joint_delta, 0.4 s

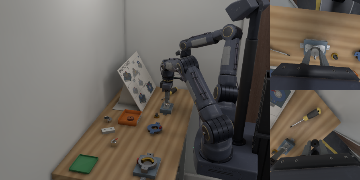R joints 67 6 39 98 -23 69 -164, 346 -456 999, 0 0 -100, -61 -80 0, 26. L joints -54 67 -1 56 -11 73 63, 404 -246 925, 0 0 -100, -8 100 0, 29. Torso joints 482. Base. Camera -4 1431 1737, 32 -86 -40, -94 -34 0

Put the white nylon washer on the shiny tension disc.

R500500500500500500500491 L501500500504500493500515 B500500500
